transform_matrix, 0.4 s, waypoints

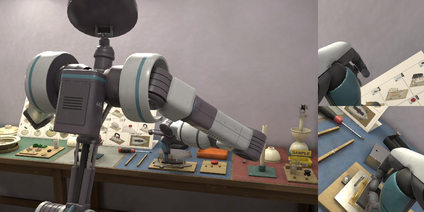R 628 -51 36, -1 0 -100, 94 33 -1, 0, tips 23 46 134, 28 70 136, 9 56 79. L 844 301 343, 36 5 -93, -93 -10 -36, 39, tips 22 -17 145, 22 -99 147, 9 -54 92. Base. Camera -988 -625 677, 92 35 -20, 35 -93 0
right matrix: -0.331 0.944 -0.007 0.628 0.944 0.331 -0.004 -0.051 -0.001 -0.008 -1.000 0.036; gripper: 0.000; thumb: 0.023 0.046 0.134; index: 0.028 0.070 0.136; middle: 0.009 0.056 0.079
left matrix: 0.110 -0.926 0.360 0.844 -0.994 -0.100 0.045 0.301 -0.006 -0.363 -0.932 0.343; gripper: 0.039; thumb: 0.022 -0.017 0.145; index: 0.022 -0.099 0.147; middle: 0.009 -0.054 0.092
base: 0.000 0.000 0.000

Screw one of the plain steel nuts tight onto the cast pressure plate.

right matrix: -0.143 0.990 -0.003 0.626 0.990 0.143 -0.007 -0.053 -0.007 -0.004 -1.000 0.031; thumb: 0.030 0.077 0.113; index: 0.034 0.041 0.114
left matrix: 0.110 -0.927 0.360 0.845 -0.994 -0.100 0.045 0.301 -0.006 -0.362 -0.932 0.343; thumb: 0.022 -0.018 0.146; index: 0.022 -0.098 0.147
